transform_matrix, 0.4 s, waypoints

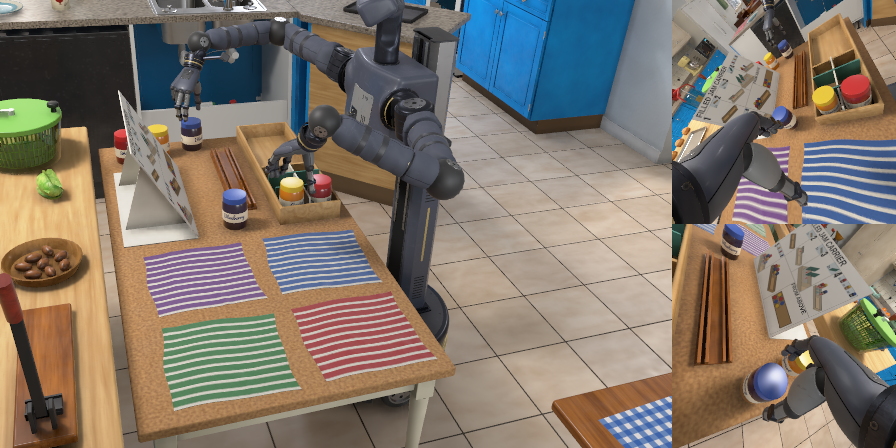R 539 -373 125, 0 0 -100, 68 73 0, 84, tips 15 -3 125, 24 96 126, 6 96 125, -10 40 66, -21 39 60. L 450 320 213, 0 0 -100, -35 94 0, 96, tips 15 12 123, 21 -106 124, 4 -106 125, -13 -107 122, -28 -104 102. Base. Camera 1034 1752 1035, -37 -77 -52, -91 41 5
right matrix: -0.735 0.678 0.000 0.539 0.678 0.735 0.004 -0.373 0.003 0.003 -1.000 0.125; gripper: 0.084; thumb: 0.015 -0.003 0.125; index: 0.024 0.096 0.126; middle: 0.006 0.096 0.125; ring: -0.010 0.040 0.066; little: -0.021 0.039 0.060
left matrix: -0.938 -0.347 0.000 0.450 -0.347 0.938 0.001 0.320 -0.001 0.001 -1.000 0.213; gripper: 0.096; thumb: 0.015 0.012 0.123; index: 0.021 -0.106 0.124; middle: 0.004 -0.106 0.125; ring: -0.013 -0.107 0.122; little: -0.028 -0.104 0.102
base: 0.000 0.000 0.000

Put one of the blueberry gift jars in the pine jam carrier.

right matrix: -0.734 0.679 0.002 0.540 0.679 0.734 0.003 -0.372 0.001 0.003 -1.000 0.121; middle: 0.006 0.097 0.125; ring: -0.010 0.040 0.065
left matrix: -0.938 -0.346 0.000 0.450 -0.346 0.938 0.001 0.320 -0.001 0.001 -1.000 0.213
